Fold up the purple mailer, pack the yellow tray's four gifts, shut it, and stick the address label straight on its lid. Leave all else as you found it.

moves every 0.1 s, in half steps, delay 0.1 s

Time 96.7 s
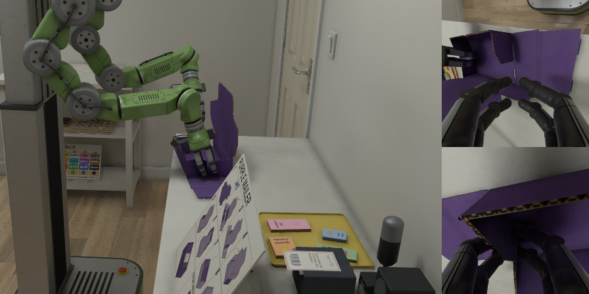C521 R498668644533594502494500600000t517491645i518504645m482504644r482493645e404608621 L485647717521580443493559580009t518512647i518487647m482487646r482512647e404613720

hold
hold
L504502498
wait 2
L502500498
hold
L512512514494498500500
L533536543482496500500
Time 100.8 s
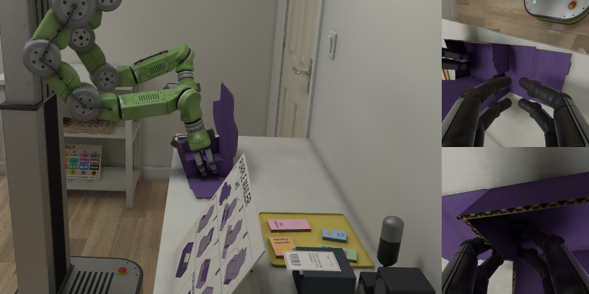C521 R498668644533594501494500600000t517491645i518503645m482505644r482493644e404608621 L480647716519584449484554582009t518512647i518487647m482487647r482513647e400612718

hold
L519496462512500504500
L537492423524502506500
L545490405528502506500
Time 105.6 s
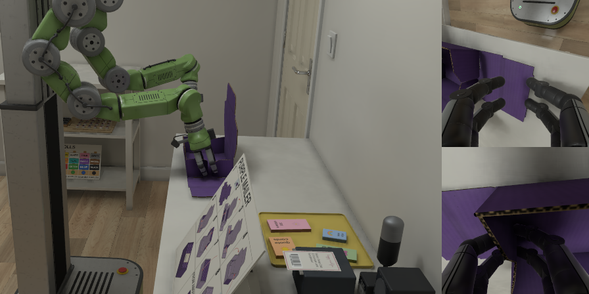C521 R498668644533594502495500600000t517491645i518503645m482505644r482493644e404608621 L481661731512586450483551584030t518523647i518477647m482477647r482523647e407614723

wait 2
L520518500502506500500
L538536503502512500500
L544540503502512500500
L538534499504510500500
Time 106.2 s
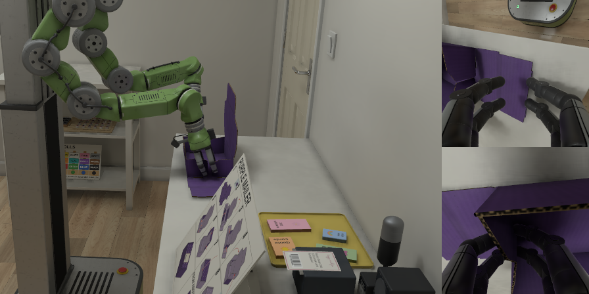C521 R498668644533594502495500600000t517491645i518503645m482505644r482493644e404608621 L485665731510586450487550585030t518523647i518477647m482477647r482523647e412615725

L524520488
L508506480500502500500
L500492482488500498500t500505501
L498478488474500496500r500501500
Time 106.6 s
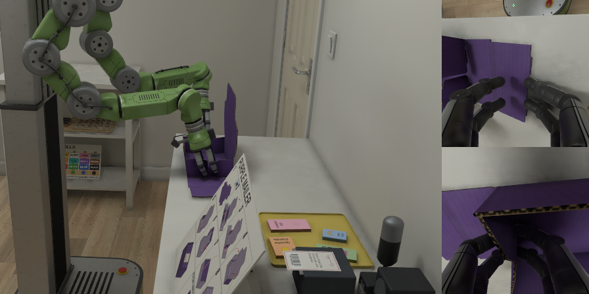C521 R498668644533594502495500600000t517491645i518503645m482505644r482493644e404608621 L490669730507587451491549587027t518520646i518477647m482477647r482522646e417615726

L500466490468500496500
L502458488468500496500r500495499
L502458480470500496500t500494498i500507498m500507498r500489497
L502458470476500496500t500491498i500509498m500509498r500486497
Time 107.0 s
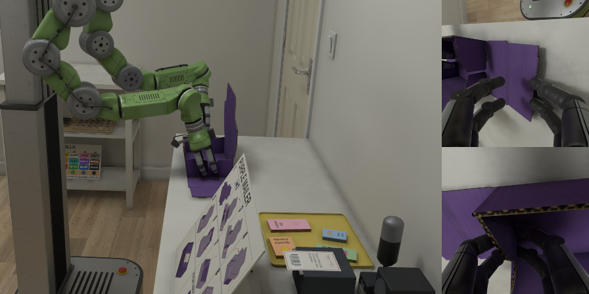C521 R498668644533594501495500600000t517491645i518503645m482504644r482493644e404608621 L490662728509576436492565576035t518528647i518477647m482477647r482531648e418613729

L503460460482500498500t500491498i500509498m500508498r500486497
L503470458t500493499i500506498m500506498r500488497
L498488490502500500500t500502502i500492502m500492502r500503502
L494506528516500502500t500505502i500491502r500506502
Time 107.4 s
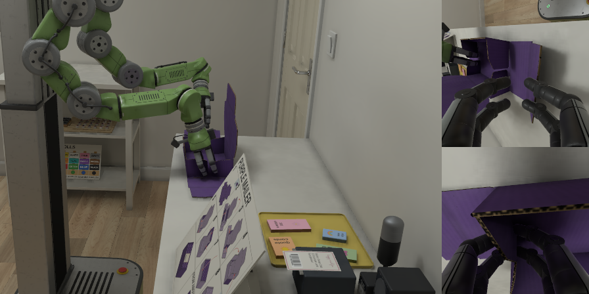C521 R498668644533594502495500600000t517491645i518503645m482505644r482493644e404608621 L491653722510568427493573568016t518518645i518486644m482486644r482517644e418611729

L495530544522500504500m500492502
L499552538524500504500
L500562522526500502500
L500562510524500502500
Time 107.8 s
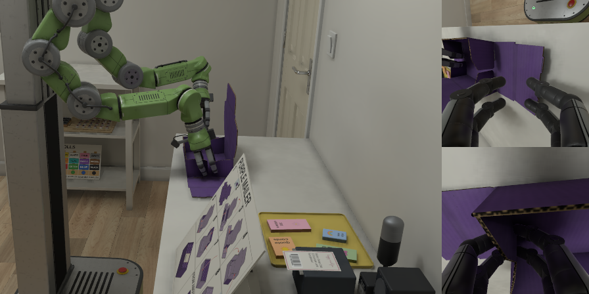C521 R498668644533594502495500600000t517491645i518503645m482505644r482493644e404608621 L490659730509578438492563577029t518523647i518478646m482478646r482522646e418612729

L500538502516498502500
L500514500
hold
hold
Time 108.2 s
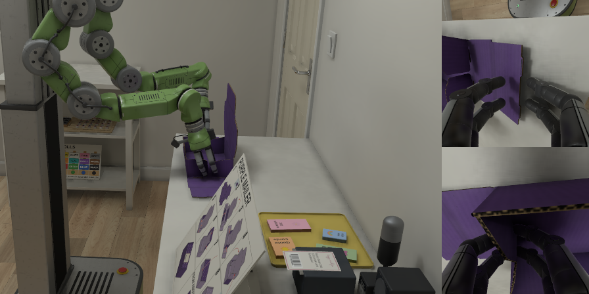C521 R498668644533594502495500600000t517491645i518503645m482505644r482493644e404608621 L490668731508584447491554584029t518523647i518478646m482477646r482523646e417614728

hold
hold
L498500498
L498502498
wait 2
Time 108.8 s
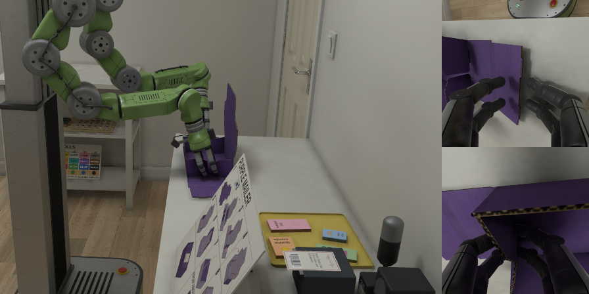C521 R498668644533594502495500600000t517491645i518503645m482505644r482493644e404608621 L489668731508585447491553584028t518522646i518478646m482477646r482523646e417615728

L504502476490500498500
L505500456480502496500t500502500
L505488450474502496500
L505470450476500498500t501503500
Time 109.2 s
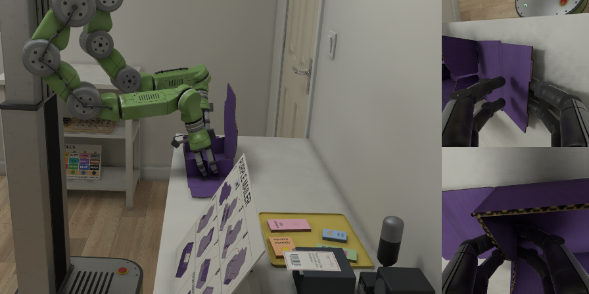C521 R498668644533594502495500600000t517491645i518503645m482505644r482493644e404608621 L490668726509579440492561579029t518523646i518478646m482477646r482523646e417615727

L507450448490500498500
L507440444506500500500t500500501
L507440440520500502500t500499500
L507448436530500504500t499498500
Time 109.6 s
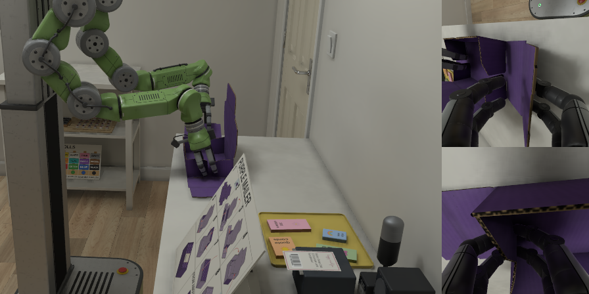C521 R498668644533594502495500600000t517491645i518503645m482505644r482493644e404608621 L491657715509578438492563577032t519525647i518478646m482477646r482525647e415613725

L507458434534500505500t499497500r500497500
L507468436536500505500
L509476436536500505500r500497500
L509482438532498504500t500498499
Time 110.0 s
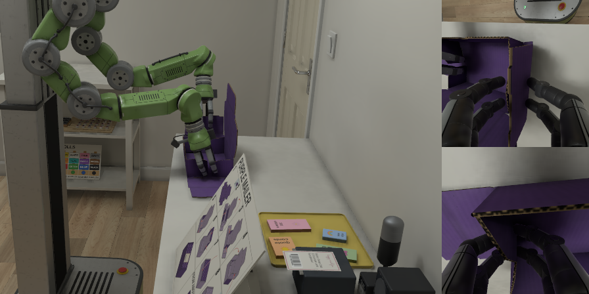C521 R498668644533594502495500600000t517491645i518503645m482505644r482493644e404608621 L492649702507592460490540591030t518523647i518478646m482477646r482523647e414610720

L505490460520498502500
L502496490504500500500
L496500526486502498500
L493502556474502498500
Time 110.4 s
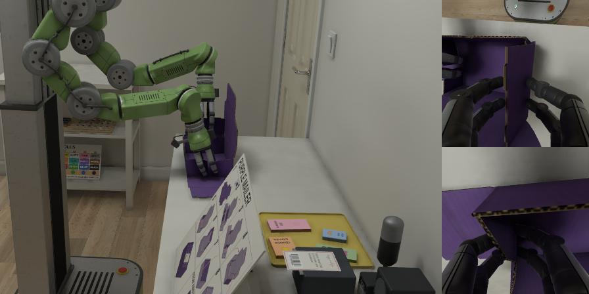C521 R498668644533594502495500600000t517491645i518503645m482505644r482493644e404608621 L493647696506595471490530595029t518523646i518478646m482477646r482522647e416609718

L491508570470500496500t501499500r500500499
L493512572468500496500t501500500r500501500
L493516574470500496500t500501500
L491512578472500496500
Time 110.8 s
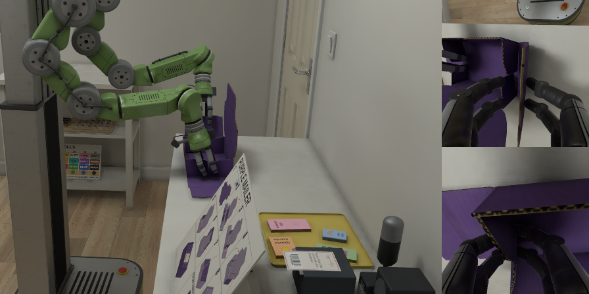C521 R498668644533594502495500600000t517491645i518503645m482505644r482493644e404608621 L492649710508586450491551586029t519522646i518478646m482477646r482522646e414609722

L489502584476502496500
L489492584482502498500
L495492554490500500500
L498496518
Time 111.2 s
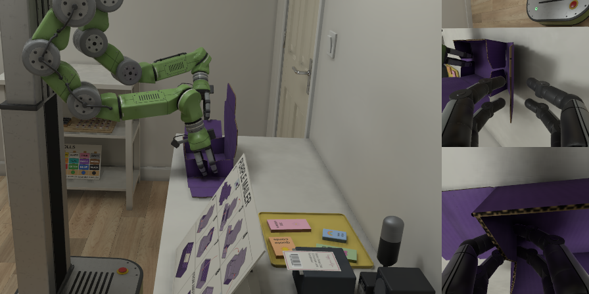C521 R498668644533594502495500600000t517491645i518503645m482505644r482493644e404608621 L490648727509576436493565576030t518523646i518478646m482477646r482523647e417607728

hold
L500500496
L500504500500500500500
L496522516494498498500
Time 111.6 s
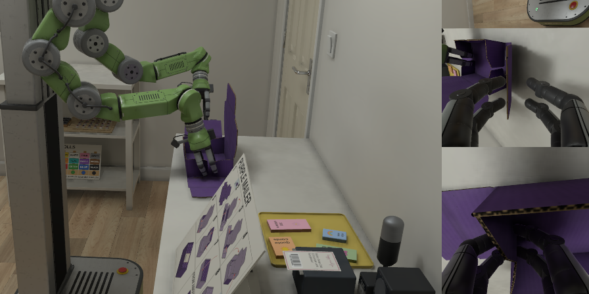C521 R498668644533594502495500600000t517491645i518503645m482505644r482493644e404608621 L489648728509576436492565576030t518523646i518478646m482477646r482523647e418607729

L490542530488498498500
L494550516
L502548490496500500500
L505538464500500500500
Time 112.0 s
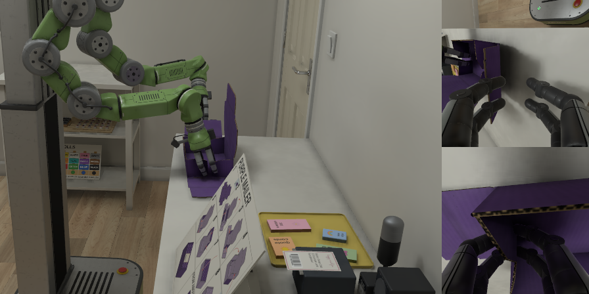C521 R498668644533594502495500600000t517491645i518503645m482504644r482493644e404608621 L488657732510572431492570571030t518523646i518478646m482477646r482523647e419609731

L507524448
L507508440
L507494440
L507480444496498498500
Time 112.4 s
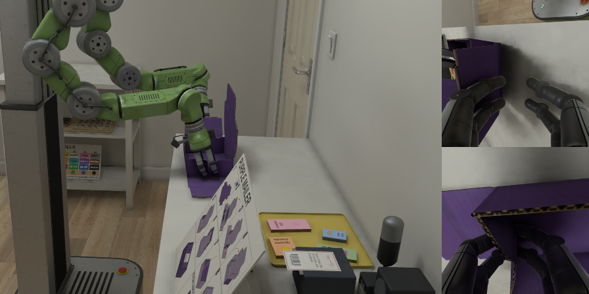C521 R498668644533594502495500600000t517491645i518503645m482505644r482493644e404608621 L490661721510572431493570571030t518523646i518478646m482477646r482523647e417612728

L507474444t500503500i500496500m500497500r500503500
L507474442498500500500t500509500i500489500m500491500r500509500
L507478440502502500500t500512500i500482500m500487500r500513500
L507484440508500502500i500483500r500510500
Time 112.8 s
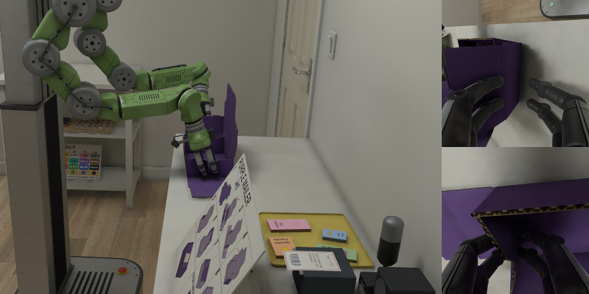C521 R498668644533594502495500600000t517491645i518503645m482505644r482493644e404608621 L491656709510571430493570571040t518529646i518473646m482472647r482528647e414612724

L509490442514498502500i500485500
L509498448518500502500
L505506454522500504500
L503516460522498504500
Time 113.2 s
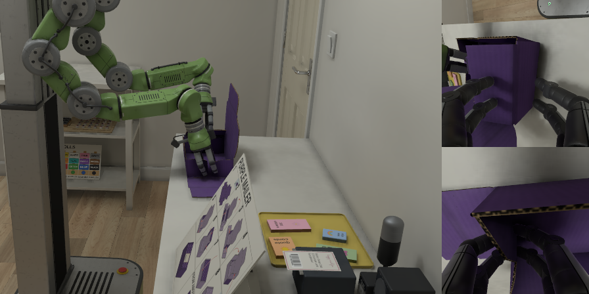C521 R498668644533594502495500600000t517491645i518503645m482505644r482493644e404608621 L493654698509578439492562578061t518535646i518459646m482466646r482535647e412612721

L505522466522498504500t500498500i500501500m500502501r500497500
L510524478526500504500t500492500i500510500m500508501r500491500
L512522490528500504500t500488501i500512501m500511501r500488500
L514520498522500504500t500492500i500512500m500498500r500488499
